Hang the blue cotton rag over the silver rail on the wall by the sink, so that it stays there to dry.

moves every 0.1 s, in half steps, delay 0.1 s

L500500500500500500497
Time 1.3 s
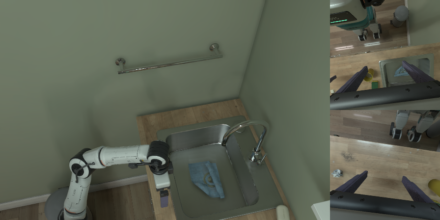C554 R548834256500600500479500598128e495779204 L496782368500600500480500598128e430750378

L503506508500498500500
L509518520502494499491e504512524
L518534538503490497500e507524544
L526546557502488495491e510534560
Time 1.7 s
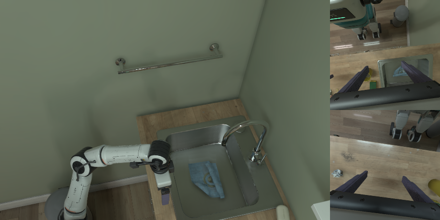C554 R548834256500600500479500598128e495779204 L498786373501600501475499597119e431753383

L530554568502484495500e514544565
L535562575504482494493e517550566
L535564577506482494500e511548555
L535564577506480494493
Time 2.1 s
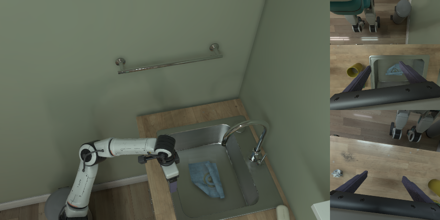C554 R548834256500600500479500598128e495779204 L505799389505600505463498593104e434763397

L535564577506480494500
L535564577504480494493
L534564579504482492500
L536564578506482492492e511542532
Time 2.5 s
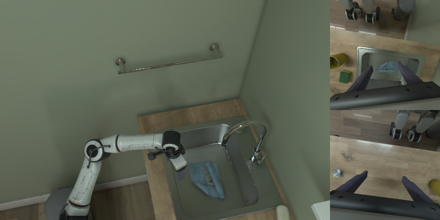C554 R548834256500600500479500598128e495779204 L513813406508599509449497586090e436770403

L535564577506480494500e516544528
L535566577506480494494e516540522
L534568573506482494500e517542519
L535570568506482492494e520548521
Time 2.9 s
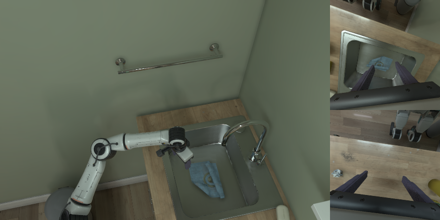C554 R548834256500600500479500598128e495779204 L521828423511598514437496577076e440780408

L535572564506482492500e520544516
L534576560506482494494
L531580553506482494500
L530584544504482494496e520544508
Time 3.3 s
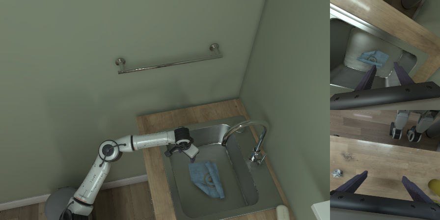C554 R548834256500600500479500598128e495779204 L528846436513597520426496567064e446789411

L529588541504484494500e522548507
L529590534504484494496
L526590527504484494500
L526590520504486494497
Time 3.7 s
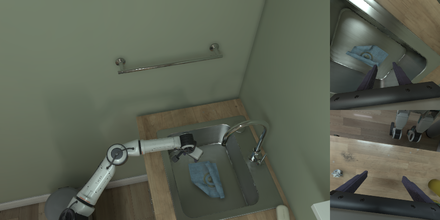C554 R548834256500600500479500598128e495779204 L534866444514596524418497557057e452799411

L524590515504488494500
L521592512504488494500
L520588510504488494500
L520580508504488494497
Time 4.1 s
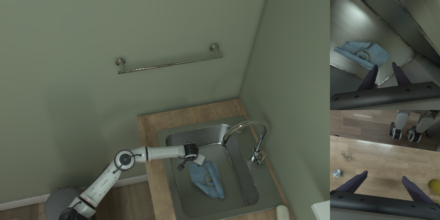C554 R548834256500600500479500598128e495779204 L539886447515595529412499548054e458809409

L517564505503492497500
L510544505501494497500
L505524502
L503508501
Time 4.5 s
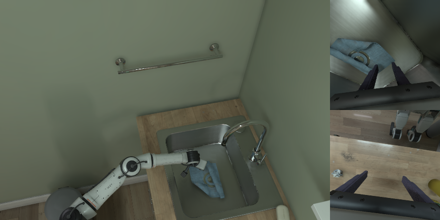C554 R548834256500600500479500598128e495779204 L541897448515594531410500544051e462816406

hold
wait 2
L500502500
L499506498
L497510499
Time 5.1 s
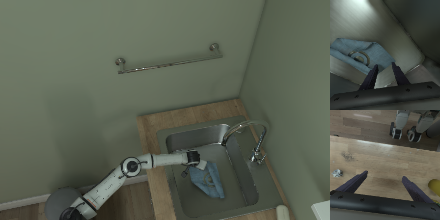C554 R548834256500600500479500598128e495779204 L542897448515594531410500544051e462816406

L498512501
L500512500
L499510498
L499510498
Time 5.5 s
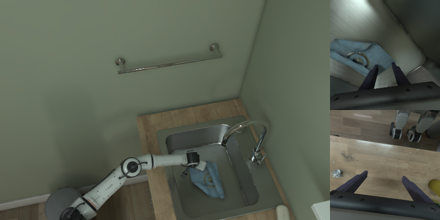C554 R548834256500600500479500598128e495779204 L541900448515594531410500544051e462817406

L497510499
L499510498
L498510501
L500510500
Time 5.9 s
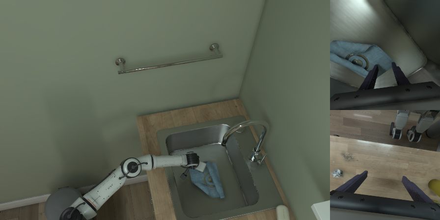C554 R548834256500600500479500598128e495779204 L541902448515594531410500544051e462818406

L500510500
L499510498
L500510500
L500512500
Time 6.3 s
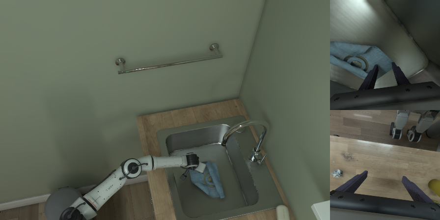C554 R548834256500600500479500598128e495779204 L541904448515594531410500544051e462820406

L500512500
L500500500
hold
hold
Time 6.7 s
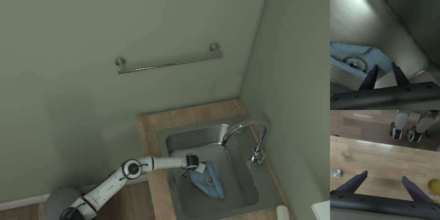C554 R548834256500600500479500598128e495779204 L541905448515594531410500544051e462820406

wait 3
L500500500500500500490
L500500500500500500490
L500500500500500500490
hold
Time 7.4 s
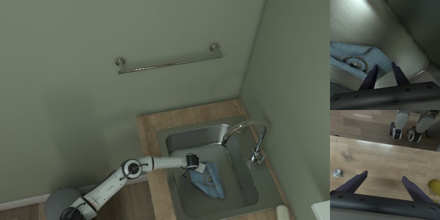C554 R548834256500600500479500598128e495779204 L541905448515594531410500544045e462820406

L500500500500500500463
hold
hold
hold
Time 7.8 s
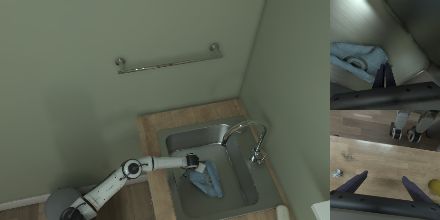C554 R548834256500600500479500598128e495779204 L541905448515594531410500544006e462820406

L500500500500500500495
hold
hold
L500488500502500499500
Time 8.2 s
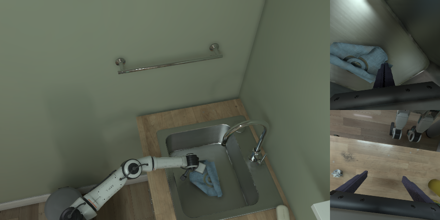C554 R548834256500600500479500598128e495779204 L541905448515594531410500544002e462820406

L500470500
L497446499502498499500
L496424499502498499500
L494410500504500499500
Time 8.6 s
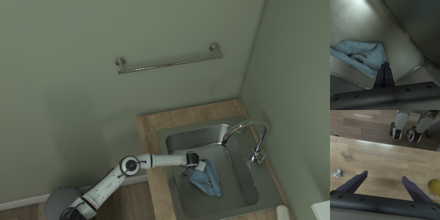C554 R548834256500600500479500598128e495779204 L540893448515593533410500543002e459813408

L492404501506500498500
L489402504508500497500
L487400505508500497500
L483400506509498497500
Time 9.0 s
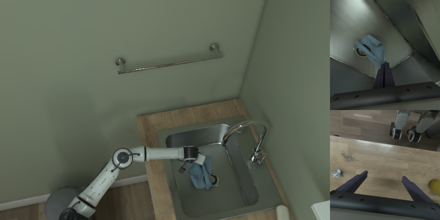C554 R548834256500600500479500598128e495779204 L538871448518591537410500544002e452802411

L480400509511498494500
L478400510514500493500
L472398512517498494500
L469398515517498494500
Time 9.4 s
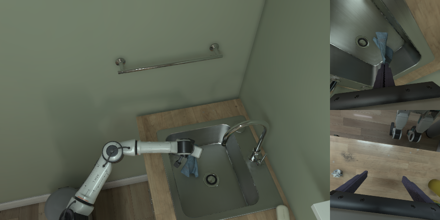C554 R548834256500600500479500598128e495779204 L533849450522585547409500542002e443793414

L467398516519498493500
L465398516520498491500
L467398516520498491500
L468398518521498493500
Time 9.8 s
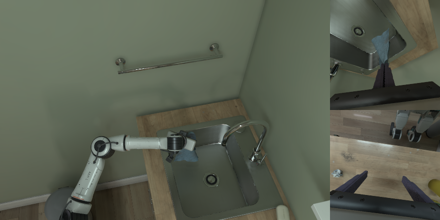C554 R548834256500600500479500598128e495779204 L526826454527576560409500541002e434787416

L468398518521498493500
L465396516520498491500
L465396516520498491500
L466396518521498493500
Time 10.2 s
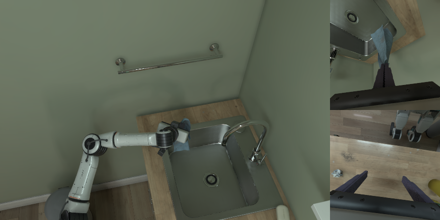C554 R548834256500600500479500598128e495779204 L518802458531564571409500540002e426783416

L468396518523498492500
L467396516522500490500
L465396516520500491500e481494500
L465396516520498491500
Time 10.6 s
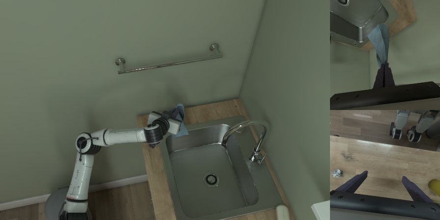C554 R548834256500600500479500598128e495779204 L510779461535549580408500540002e421781416

L468396518520498491500
L469402515520498491500
L470412512518498491500e494492496
L479434512515498495500e499496498
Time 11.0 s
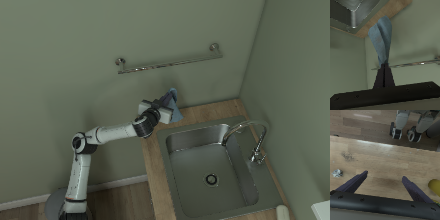C554 R548834256500600500479500598128e495779204 L503757465536535586408500539002e419778414

L488456508509498497500e499496498
L493474505
L496492501502500499500
L500500500
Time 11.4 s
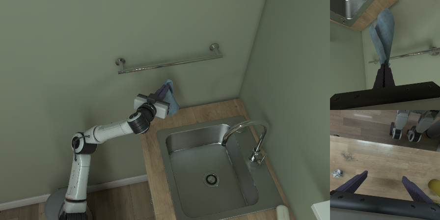C554 R548834256500600500479500598128e495779204 L501751466536531588408500538002e419777414

hold
hold
hold
hold
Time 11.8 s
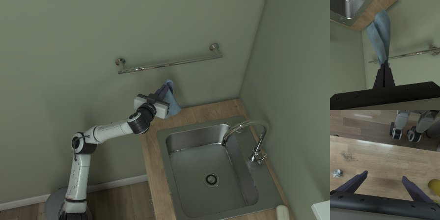C554 R548834256500600500479500598128e495779204 L501751466536531588408500538002e419777414

hold
hold
hold
hold
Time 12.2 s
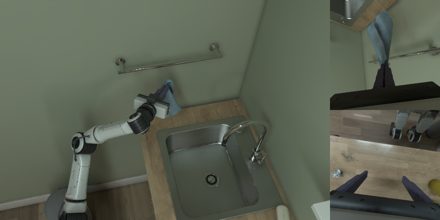C554 R548834256500600500479500598128e495779204 L501751466536531588408500538002e419777414

hold
hold
hold
hold
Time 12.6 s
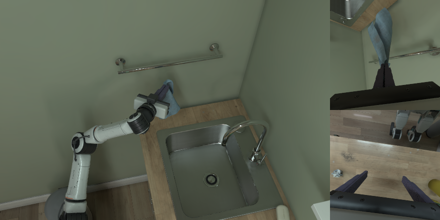C554 R548834256500600500479500598128e495779204 L501751466536531588408500538002e419777414

hold
hold
hold
hold
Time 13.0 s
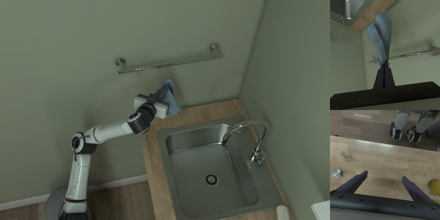C554 R548834256500600500479500598128e495779204 L501751466536531588408500538002e419777414

hold
hold
hold
hold
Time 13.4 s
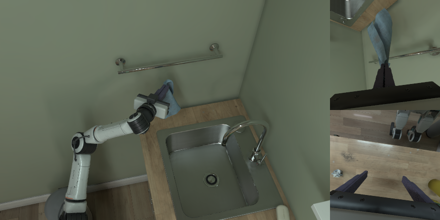C554 R548834256500600500479500598128e495779204 L501751466536531588408500538002e419777414

hold
hold
hold
hold
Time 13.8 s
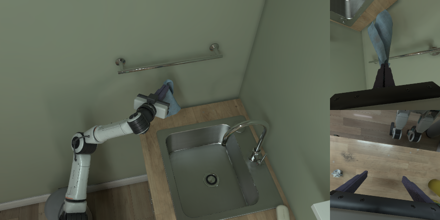C554 R548834256500600500479500598128e495779204 L501751466536531588408500538002e419777414

hold
hold
hold
hold
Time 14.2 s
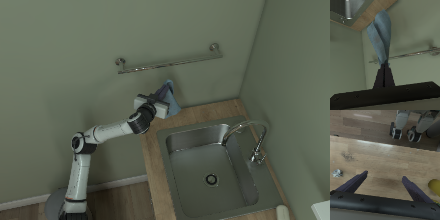C554 R548834256500600500479500598128e495779204 L501751466536531588408500538002e419777414

hold
hold
hold
hold
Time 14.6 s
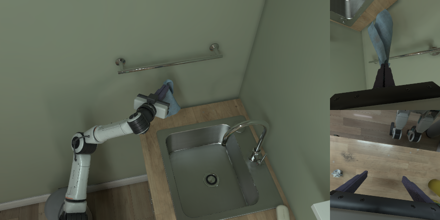C554 R548834256500600500479500598128e495779204 L501751466536531588408500538002e419777414

L495482504506500498500
L489462510511500494500
L483438517516502492500
L476418523524502490500
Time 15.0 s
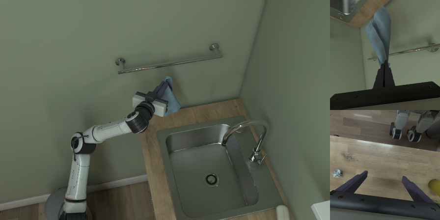C554 R548834256500600500479500598128e495779204 L499743468538523590408500539002e417777414

L473404526528502488500
L471396527530502488500
L469392528531502487500
L470394530531500487500
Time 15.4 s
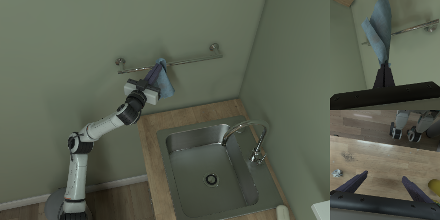C554 R548834256500600500479500598128e495779204 L493721474540500592408500540002e415776414

L470400536531500485500
L470408542531502485500
L467424556530502488500
L466440567528502488500
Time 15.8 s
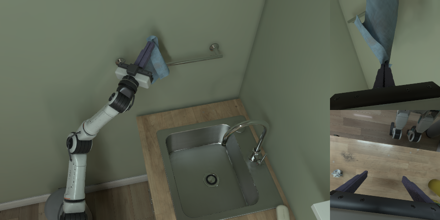C554 R548834256500600500479500598128e495779204 L486701484539476589409500541002e414776414

L470464576524500490500e493514509
L473484581520500491500
L475498581518500491500
L478512578513500493500
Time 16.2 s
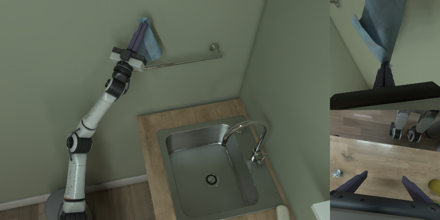C554 R548834256500600500479500598128e495779204 L479695501537459583409500541002e414779416

L488538562500500500500
L499564539487498505500
L509580518478496510500
L514590510470498512500
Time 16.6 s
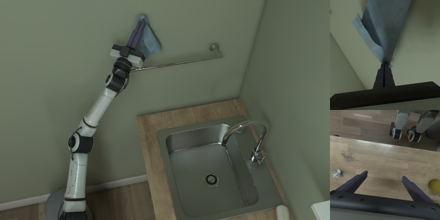C554 R548834256500600500479500598128e495779204 L479708511537466586408500540002e412784419

L515592505469498513500
L516592503469498513500
L516592503469498513500
L516590503470498512500
